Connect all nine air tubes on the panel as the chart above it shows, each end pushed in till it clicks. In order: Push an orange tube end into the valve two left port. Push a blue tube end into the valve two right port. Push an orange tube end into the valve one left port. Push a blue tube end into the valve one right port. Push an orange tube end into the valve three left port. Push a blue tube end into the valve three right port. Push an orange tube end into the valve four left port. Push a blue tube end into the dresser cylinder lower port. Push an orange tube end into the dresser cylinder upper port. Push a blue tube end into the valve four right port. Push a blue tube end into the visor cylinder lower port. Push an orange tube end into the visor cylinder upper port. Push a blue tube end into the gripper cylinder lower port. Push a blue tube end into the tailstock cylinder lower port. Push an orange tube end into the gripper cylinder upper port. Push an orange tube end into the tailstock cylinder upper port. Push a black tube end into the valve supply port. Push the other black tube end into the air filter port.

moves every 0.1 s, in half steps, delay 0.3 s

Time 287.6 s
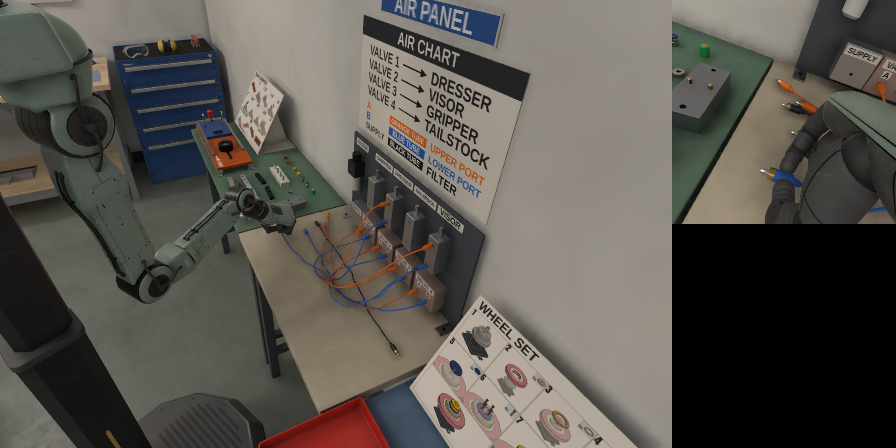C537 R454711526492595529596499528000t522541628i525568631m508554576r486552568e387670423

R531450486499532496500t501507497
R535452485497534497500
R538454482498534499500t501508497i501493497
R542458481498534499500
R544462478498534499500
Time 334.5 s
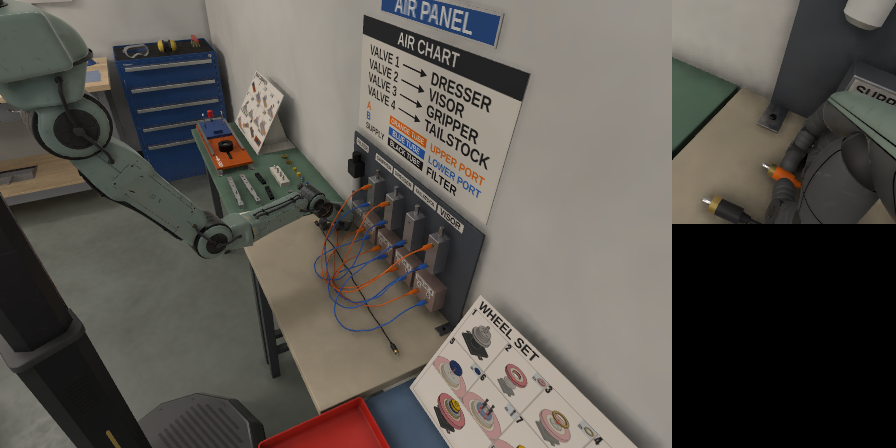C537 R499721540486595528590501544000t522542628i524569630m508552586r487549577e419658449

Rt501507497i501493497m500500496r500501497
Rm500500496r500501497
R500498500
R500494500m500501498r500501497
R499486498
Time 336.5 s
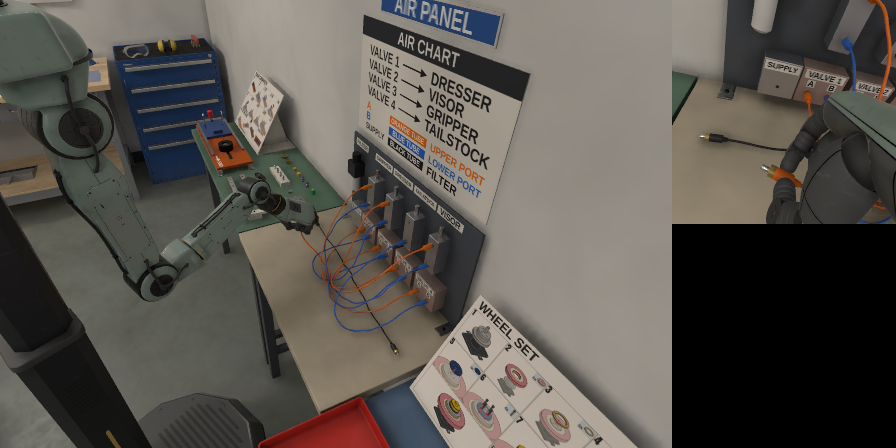C537 R471700510498595531600499508000t521543628i524568630m508554576r486551567e390670424

R492458419496530501500
R505458419498530501500
R519458423498530501500
R532460428496530501500
R545462434496530501500
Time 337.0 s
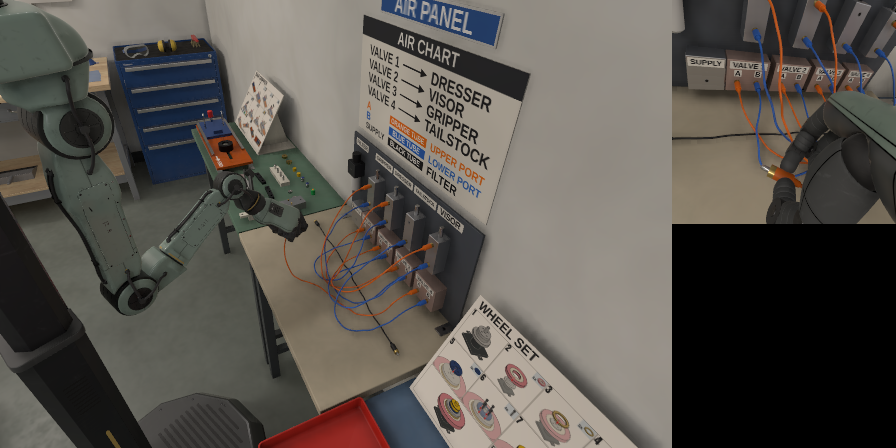C537 R466688488506595530598500480000t521543628i524568630m508554576r486551567e381670414

R557462441498532501500
R565464447498532501500
R573468453498530501500
R580472459496530501500
R582474469496532501500
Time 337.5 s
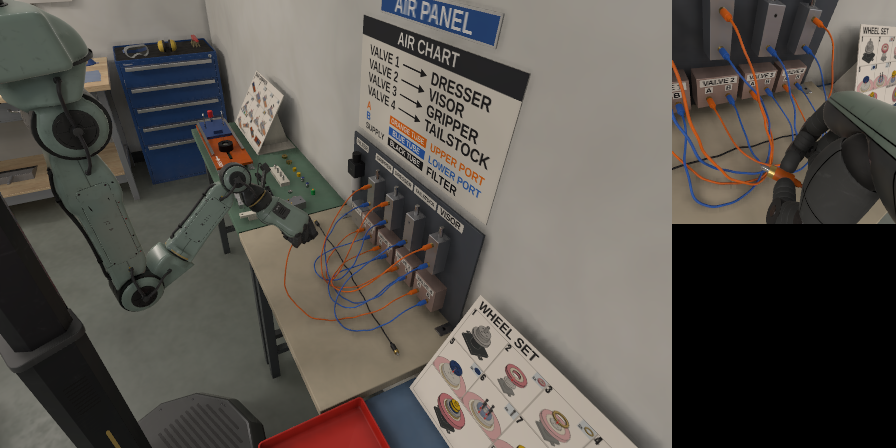C537 R477677469514595527588501453000t521543628i524568630m508554576r486551567e384670417

R587474476498532501500
R591476483498532499500
R593478489498532499500
R592480493498532501500
R592482499498530501500
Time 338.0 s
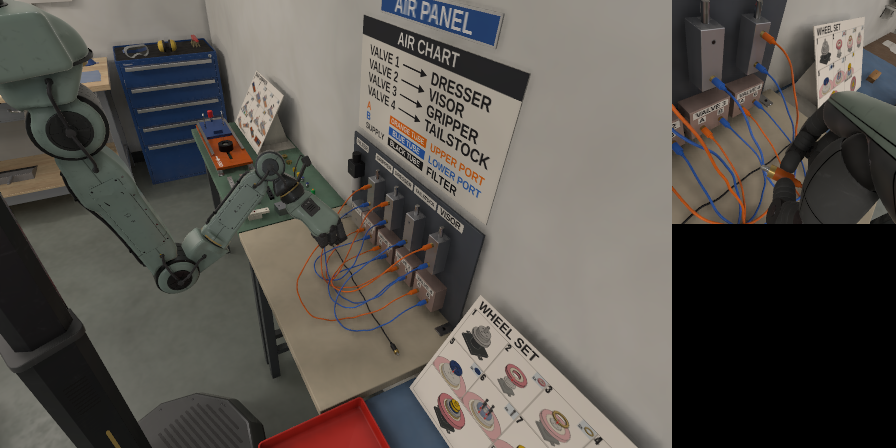C537 R500670460519596522571502429000t521543628i524568630m508554576r486551567e403667429

R589484504498528499500t503508497
R582486509498524499500
R572488510499516498500
R557490510499510498500
R540494509
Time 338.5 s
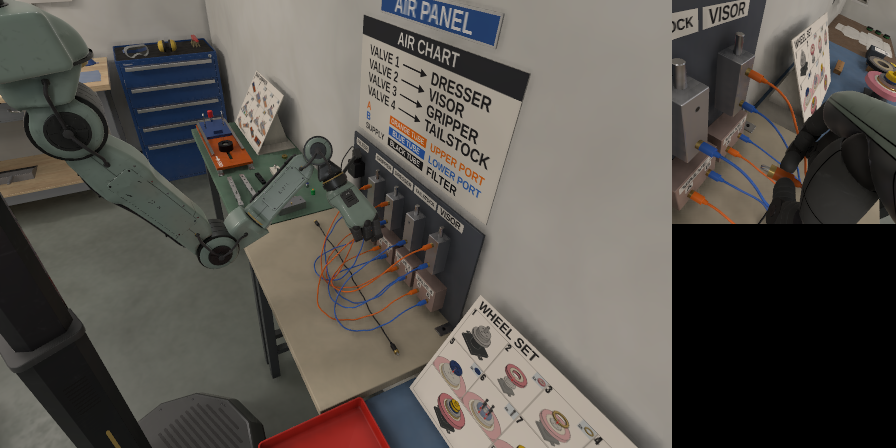C537 R525665459524596514548501412000t522543628i524568630m508554576r486551567e426658440

R523496506
R509498503
hold
hold
R506500505501500498500
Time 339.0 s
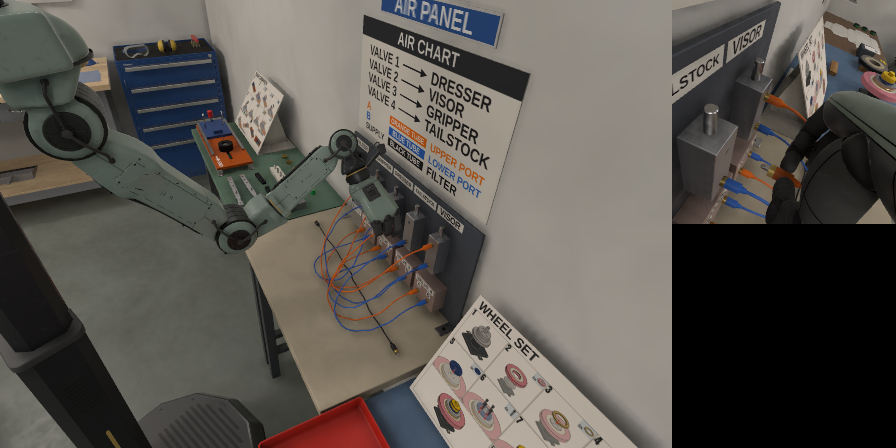C537 R537664461525596512542500409000t522543628i524568631m508554576r486551567e438649445

R513500509501498496500t502512494i502490495m500500501r500500501
R521500513501498496500t503517491i503485492
R523500514501498496500
R518500511501498498500t504517491i503484492m500500499r500500499
R515498508i503484491
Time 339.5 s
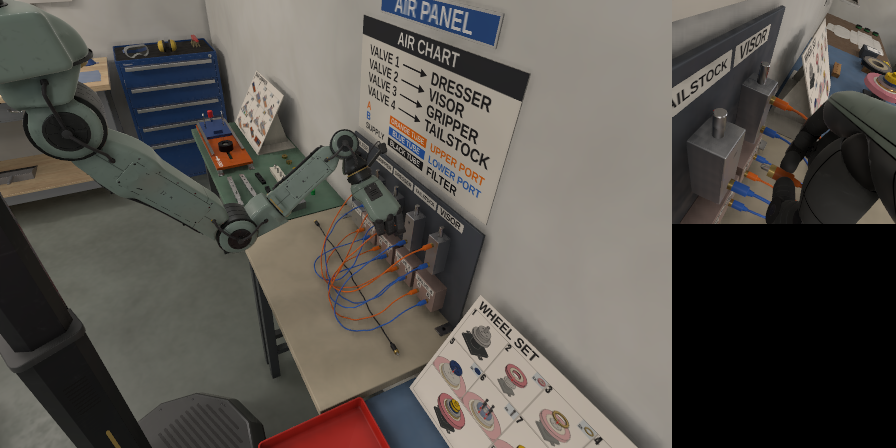C537 R540664463527595513543500410000t522544628i525568630m508554577r486551568e439649446

R512498505
R509500503
R507500504
R507500504
R507500504
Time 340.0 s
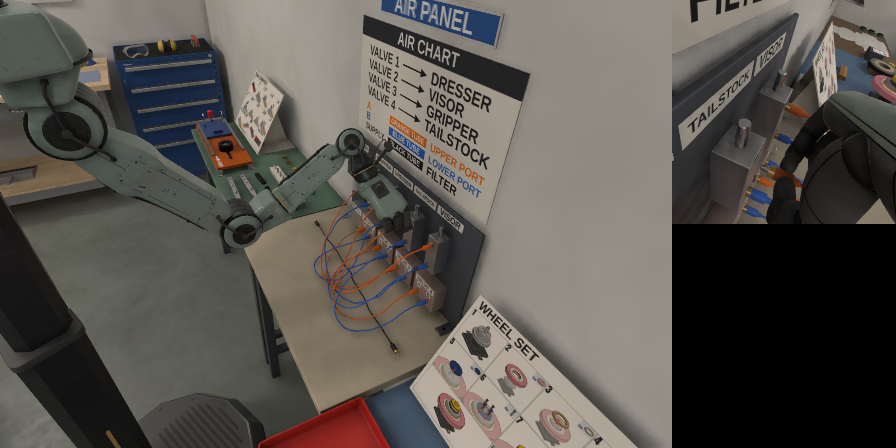C537 R544663465528595514544500410000t522544628i524568631m508554576r486551567e441647447

R507500502
R507498504
R508498506
R511500509
R516500510
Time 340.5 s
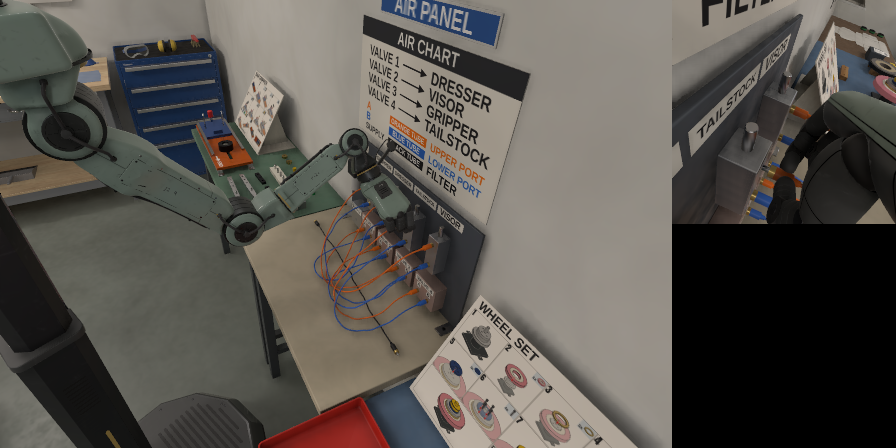C537 R545664465528595514544500410000t522544628i524568631m508554576r486551567e442646447

R517498509
R518500511
R516502512
hold
R506500506t504516491i503484490
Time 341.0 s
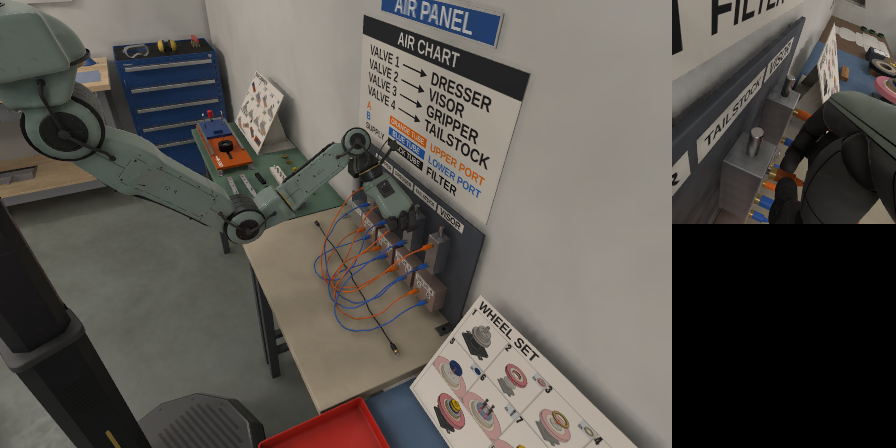C537 R547663466528595514544500410000t520544628i524568631m508554576r486551567e444644448

R501500504
hold
R504500505500498500500
hold
hold
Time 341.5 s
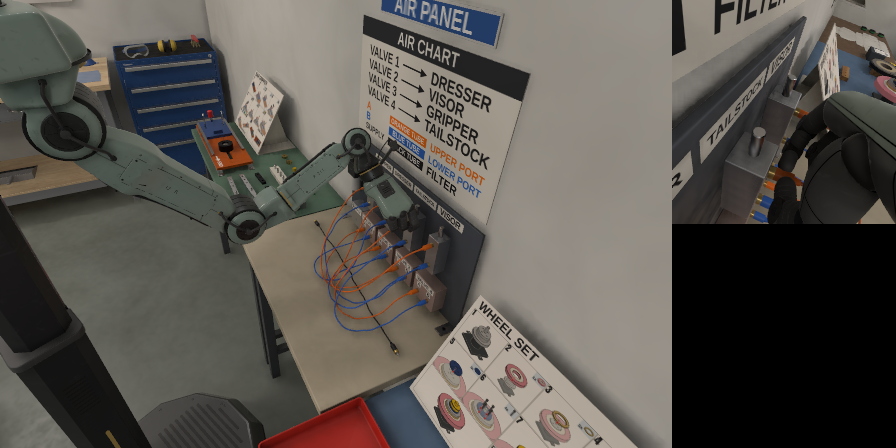C537 R547664466528595514544500410000t521544628i527568631m508554576r486551567e444644448

Rt502509496i500491495
Rt500501500i500499500
Rt500499500i500501500
hold
Rt500499499i500500499
Rt500499500i500501500
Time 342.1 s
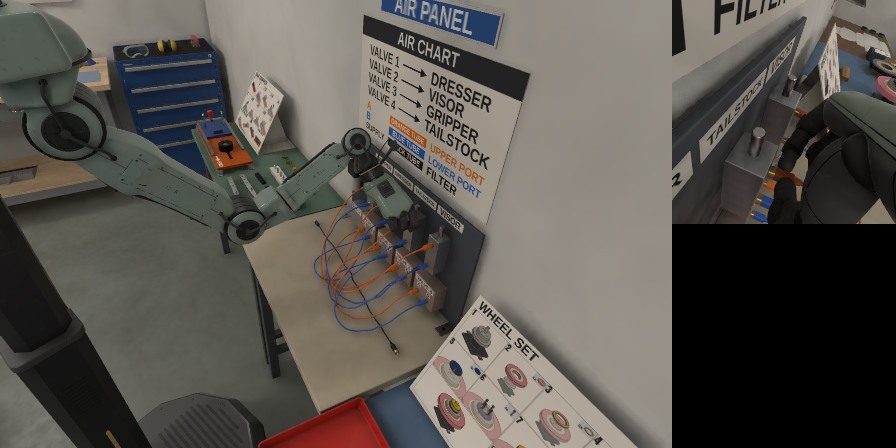C537 R547663466528595514544500410000t521543628i527569632m508554576r486551567e444644448

R500500500t501495501i500505500m500500501r500500501
Rt501493501i499508500m500499506r500498506
Rt501495500i497506499m500500507r500499506
Rt501499500i498502500m500500507r500499507
R498498499i498499500m500500507r500499506
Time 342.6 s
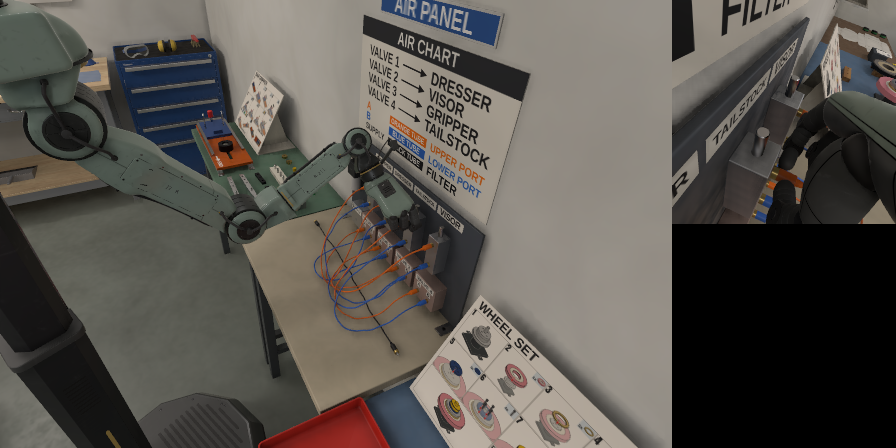C537 R548663466528595514544500410007t521538629i527575631m508553578r487550569e444644448

R495494497m500499506r500499505
R488488495r500499503
R484484494500498500500
R475480495500494500500r500500501
R467478493500490500500
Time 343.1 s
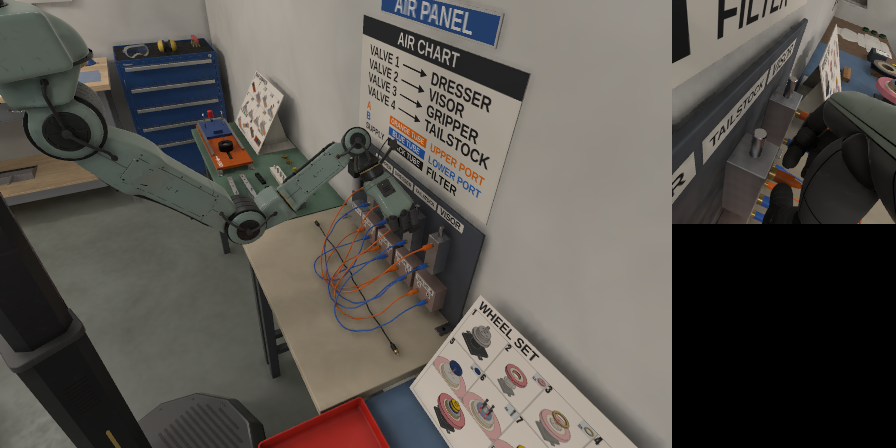C537 R547663466528595514544500410008t522537629i524576631m508552588r487549578e443644448

R455476497502484499500
R446476502501480498500m499500501
R436476509503476495500
R426478516503472495500
R422482524505468494500
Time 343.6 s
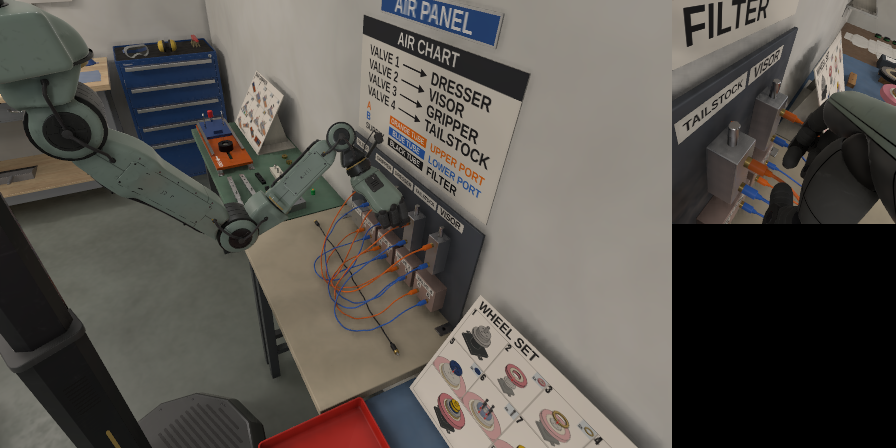C537 R538657465528594518553500415008t522537629i524576631m508552589r487549580e438649445

R420488533504466493500
R420494541503466491500
R421502549503466491500
R425510556503466491500
R429516561503466491500
